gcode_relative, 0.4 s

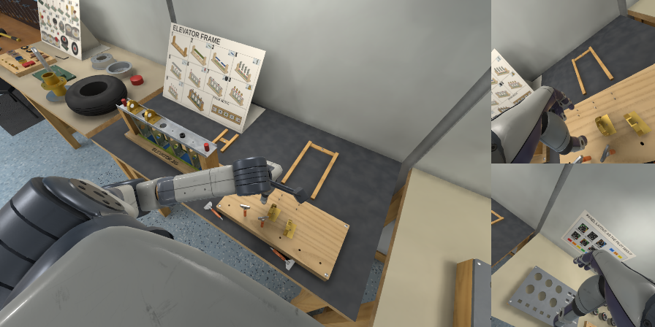R 392 -470 557, 0 0 -100, 100 0 0, 96, tips 15 -12 123, 21 106 124, 4 106 125, -13 107 122, -28 104 102. L 423 168 149, -2 0 -100, -99 -14 2, 36, tips 15 -11 124, 15 -82 126, 7 -43 74, -10 -40 66, -21 -39 60. Base. Camera 112 42 699, 51 34 -79, 56 -83 0

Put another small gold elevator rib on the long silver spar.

T2 G91 G1 X-16.7 Y-70.1 Z-41.2 A0.0 B0.0 C0.0 S36.5
